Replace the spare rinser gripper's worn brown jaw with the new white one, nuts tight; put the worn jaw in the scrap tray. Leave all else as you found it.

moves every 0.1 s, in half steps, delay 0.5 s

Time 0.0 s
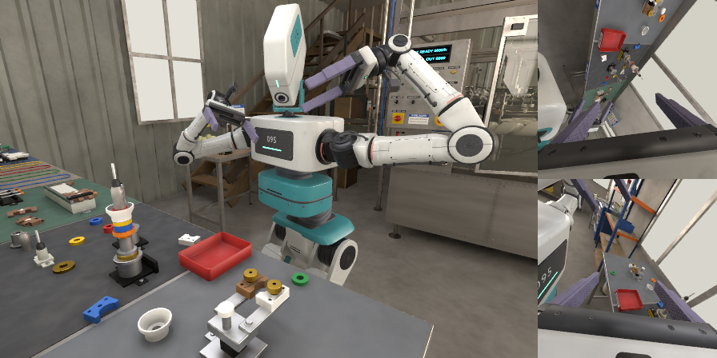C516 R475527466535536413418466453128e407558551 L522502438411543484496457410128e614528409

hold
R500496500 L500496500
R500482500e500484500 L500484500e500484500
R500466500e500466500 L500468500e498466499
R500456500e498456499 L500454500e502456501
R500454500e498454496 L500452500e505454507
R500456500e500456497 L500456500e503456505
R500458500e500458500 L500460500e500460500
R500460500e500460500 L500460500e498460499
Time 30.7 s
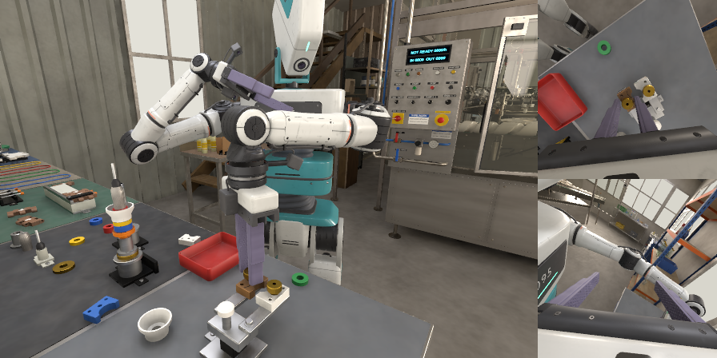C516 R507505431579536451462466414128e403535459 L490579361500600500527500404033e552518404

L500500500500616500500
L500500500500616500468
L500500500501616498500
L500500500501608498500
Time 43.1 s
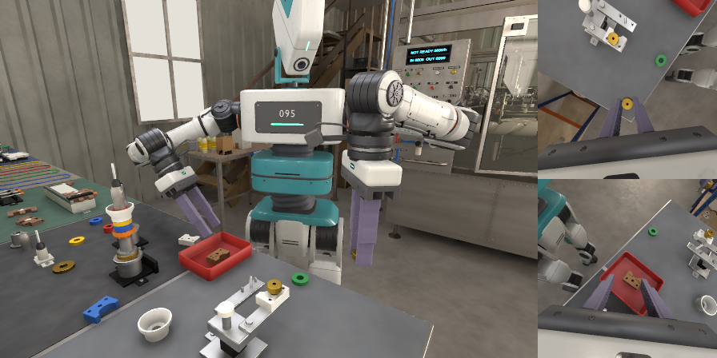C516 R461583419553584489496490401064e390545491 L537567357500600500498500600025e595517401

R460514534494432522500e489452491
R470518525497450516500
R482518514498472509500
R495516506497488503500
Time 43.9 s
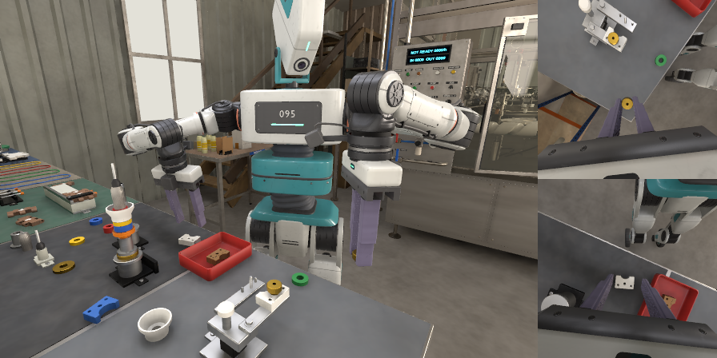C516 R442587437508598520593500464065e390534481 L537567357500600500498500600025e595517401

R500518500
R498530499
R498536499
R500536500
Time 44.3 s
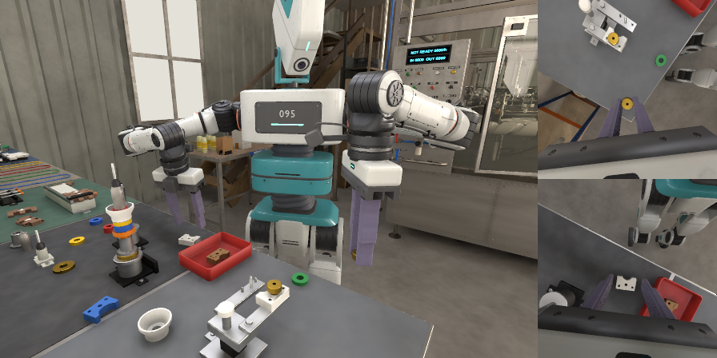C516 R442589437507598520594500466065e390534481 L537567357500600500498500600025e595517401

R500532500
R500522500
R500514500
hold
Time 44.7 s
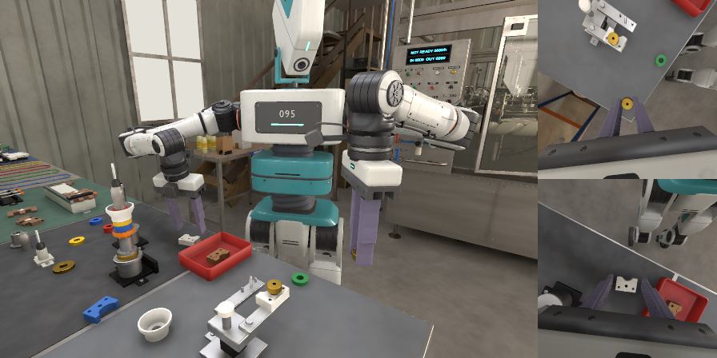C516 R442595437507598520594500466065e390536482 L537567357500600500498500600025e595517401

R500502500
R500500500500500500460
R500500500500500500460
R500500500500500500460
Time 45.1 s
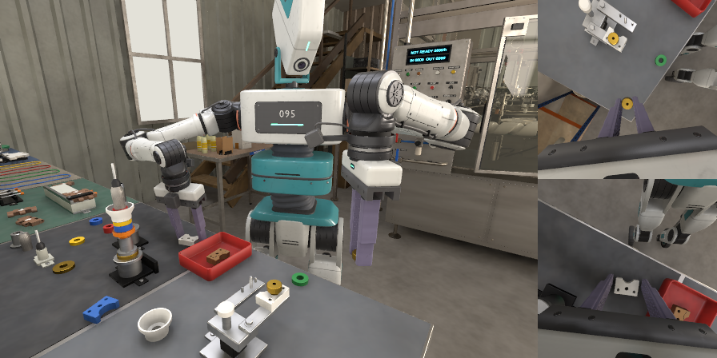C516 R442600437507598520594500466065e390538482 L537567357500600500498500600025e595517401

R500500500500500500460
R500500500500500500490
R500500500500500500490
R500500500500500500490
hold
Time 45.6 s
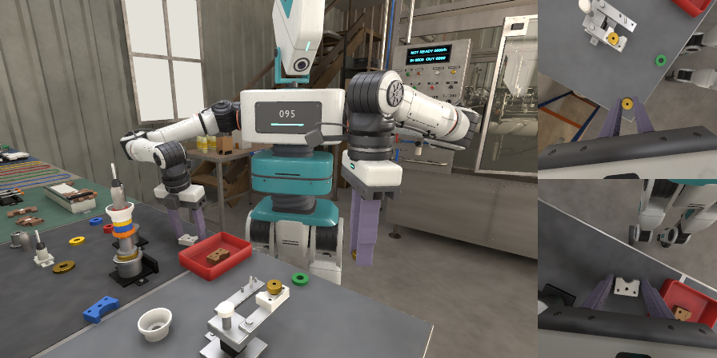C516 R442600437507598520594500466052e390538483 L537567357500600500498500600025e595517401

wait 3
R500488500
R501476498
R504458495500502500500
R508444491500506500500
R517434475497516500500e502470473
R531432455496528499500e507464461
R544438435494542498500e522474445
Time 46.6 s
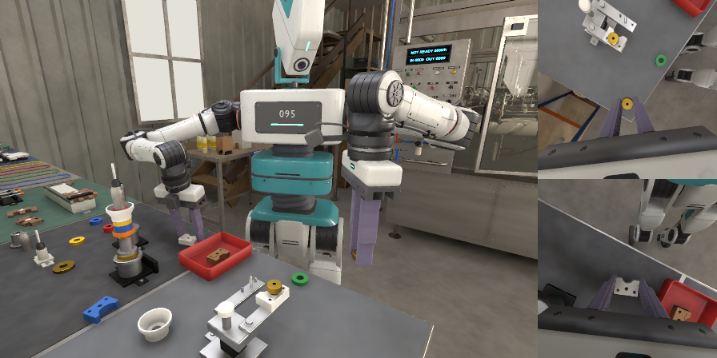C516 R442599437507598520594500466051e390537482 L537567357500600500498500600025e595517401

R556446418493554499500e531482434
R562454408493562499500
R564458402494566498500
R566464401494572498500
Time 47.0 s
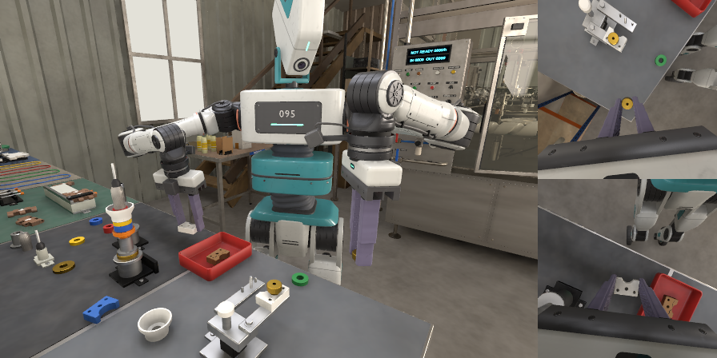C516 R445586433509598517591499458051e391532476 L537567357500600500498500600025e595517401

R567468399495576496500
R567474396497578495500
R567480396500578494500
R566488398501576496500
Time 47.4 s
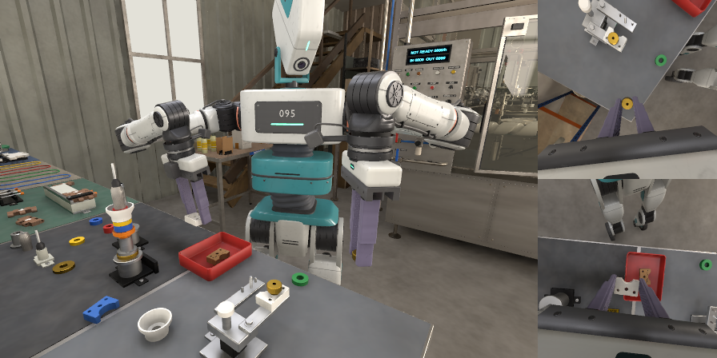C516 R457574414515599508565497424051e400528460 L537567357500600500498500600025e595517401

R566494398501574496500
R564504399501570496500
R559512405503564497500
R548522425501552498500
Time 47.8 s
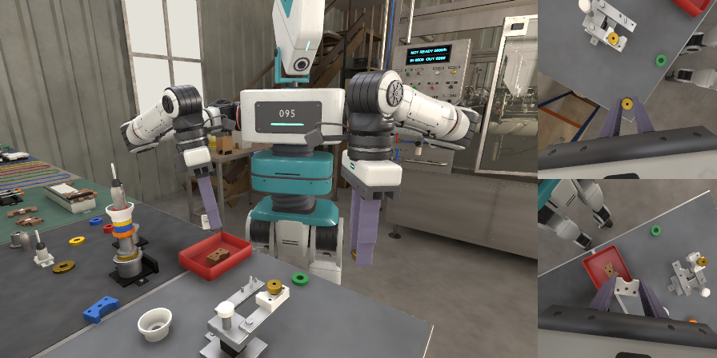C516 R472567392519598498513495401051e414524446 L537567357500600500498500600025e595517401

R536530444500538500500
R520536465498522499500
R509536481498510499500
R501528493
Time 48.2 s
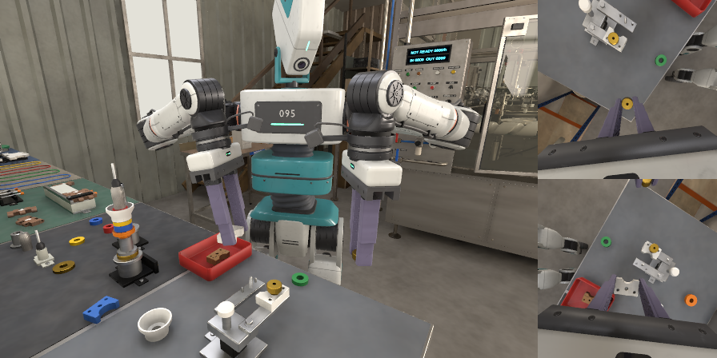C516 R486567370518598491460499408051e434520434 L537567357500600500498500600025e595517401

R500518500
R499510502
hold
hold
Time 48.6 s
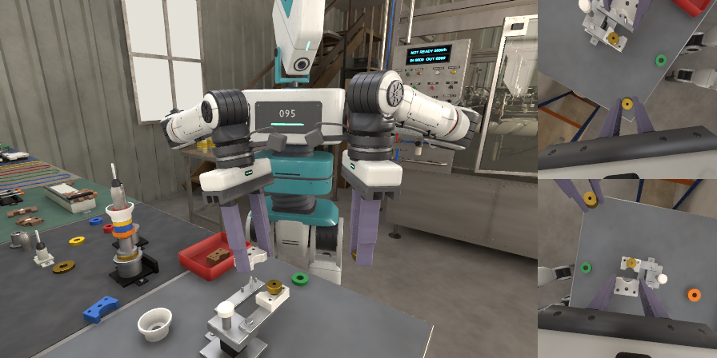C516 R493572360516598488439500421051e444520431 L537567357500600500498500600025e595517401

R500506500500502500500
R498512499
R498514499
R500512500
